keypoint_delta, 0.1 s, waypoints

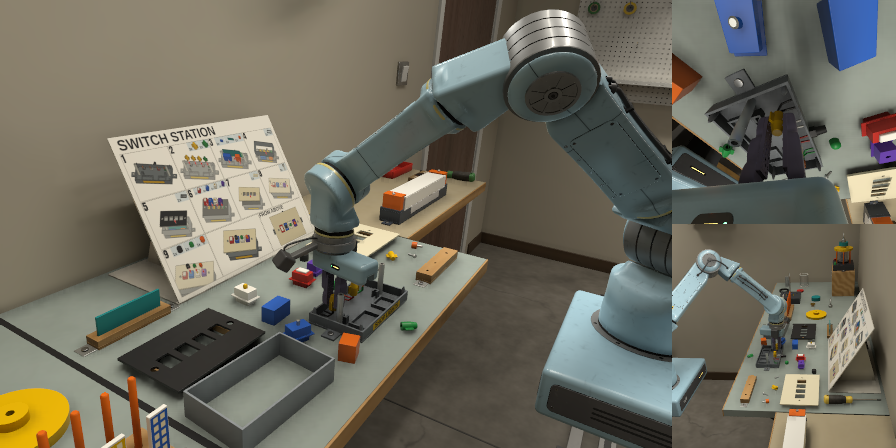R 11 398 734, -1 100 -1, -75 0 67, 13. Camera 437, 2 34 94, 100 -5 0

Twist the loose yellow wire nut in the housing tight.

R503500502483500496514500506
